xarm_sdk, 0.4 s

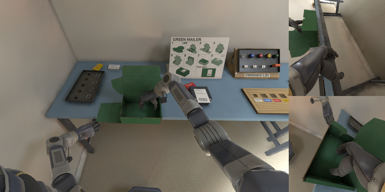R 574 11 863, -7 -5 -100, 11 99 -5, 58, tips 15 10 125, 21 83 126, 4 83 125, -13 83 122, -27 86 109. L 479 366 741, 72 21 -67, -28 96 0, 59, tips 15 -10 124, 21 -83 126, 4 -83 126, -13 -84 122, -28 -86 109. Base. Camera 112 7 1503, 65 4 -76, 6 -100 0
right.set_servo_cartesian([574.0, 11.3, 862.7, -176.9, -3.6, 173.4])
right.set_gripper_position(514)
right.move_thumb(14.5, 10.3, 124.6)
right.move_index(20.7, 83.4, 125.6)
right.move_middle(3.8, 83.4, 125.2)
right.move_ring(-12.5, 83.4, 121.8)
right.move_little(-27.5, 86.0, 109.1)
left.set_servo_cartesian([478.8, 366.0, 741.4, -179.8, 48.2, -163.7])
left.set_gripper_position(520)
left.move_thumb(15.3, -9.7, 124.0)
left.move_index(21.3, -83.5, 125.7)
left.move_middle(4.2, -83.4, 125.7)
left.move_ring(-13.1, -83.7, 122.0)
left.move_little(-28.0, -85.8, 108.8)
base.move(0.0, 0.0, 0.0)

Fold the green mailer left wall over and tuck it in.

right.set_servo_cartesian([574.9, 12.2, 808.0, -177.0, -3.2, 173.4])
right.move_thumb(14.6, 10.4, 124.6)
right.move_index(20.6, 82.5, 125.7)
right.move_middle(3.9, 82.8, 125.1)
right.move_ring(-12.5, 83.6, 121.8)
left.set_servo_cartesian([481.7, 342.5, 777.4, -179.8, 48.2, -163.8])
left.set_gripper_position(522)
left.move_index(21.2, -83.9, 125.6)
left.move_middle(4.2, -83.6, 125.7)
left.move_ring(-13.0, -83.8, 121.5)
left.move_little(-27.9, -86.0, 108.7)
